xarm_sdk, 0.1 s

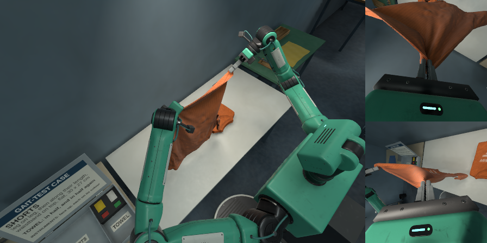R 600 -199 1563, 27 64 -72, 32 -76 -56, 3. L 601 192 1572, 48 -51 -71, 5 83 -56, 4. Base. Camera 182 487 2240, 44 -36 -82, -68 -73 -4
right.set_servo_cartesian([600.4, -198.9, 1563.2, -142.0, -24.5, 4.8])
right.set_gripper_position(21)
left.set_servo_cartesian([601.2, 191.8, 1571.7, -141.9, 25.2, -165.2])
left.set_gripper_position(33)
base.move(0.0, 0.0, 0.0)

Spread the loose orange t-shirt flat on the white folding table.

right.set_servo_cartesian([601.1, -201.7, 1563.3, -142.0, -24.5, 4.7])
right.set_gripper_position(39)
left.set_servo_cartesian([600.9, 195.0, 1571.8, -142.0, 25.3, -165.3])
left.set_gripper_position(0)
